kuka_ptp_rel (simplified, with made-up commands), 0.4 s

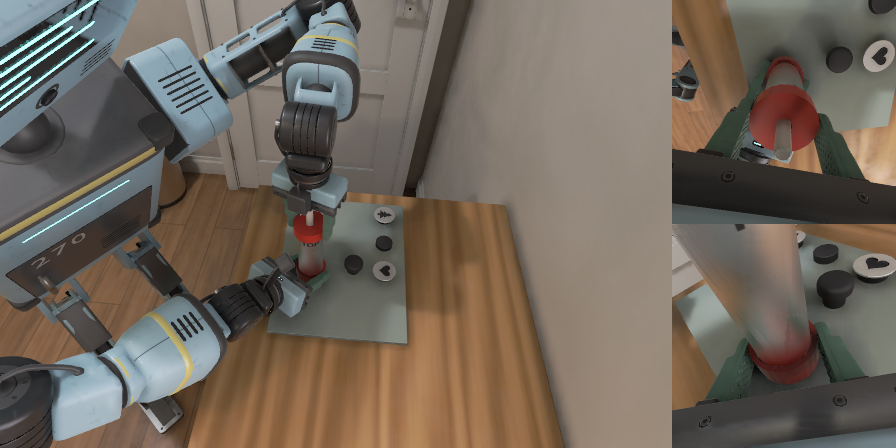R joints 124 -3 -118 92 -68 -3 -18, 413 255 30, -3 90 -43, 100 3 1, 58. L joints -16 126 59 122 -65 84 -16, 412 256 162, 0 -1 -100, 97 25 0, 58. Torso joints 378. Base. Camera 727 -85 733, -38 51 -77, 77 64 4

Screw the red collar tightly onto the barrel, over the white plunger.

R: PTP_REL {A1 -0.24, A2 0.01, A3 0.05, A4 -0.10, A5 -0.11, A6 0.07, A7 -0.06}
R: GRIP(45.0)
L: PTP_REL {A1 -4.68, A2 -1.27, A3 5.35, A4 -0.20, A5 -1.51, A6 2.70, A7 -46.89}
L: GRIP(54.1)
